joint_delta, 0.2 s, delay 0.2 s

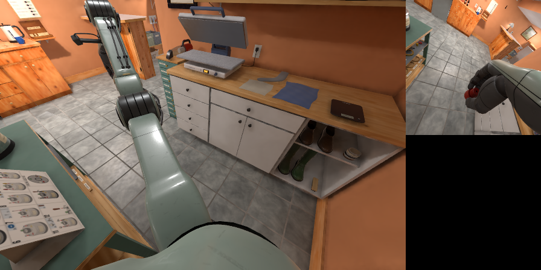R joints -50 90 40 6 -93 -7, 573 646 367, 0 1 -100, 51 86 1, 22, tips 19 33 148, 31 74 149, 8 74 149, -13 51 68. Torso joints 455. Base. Head 21 45. Camera 106 29 638, 66 25 -71, 36 -93 0

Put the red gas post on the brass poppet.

R500501497500502500485t500512497i499495498m500492497r500500500 B602508588
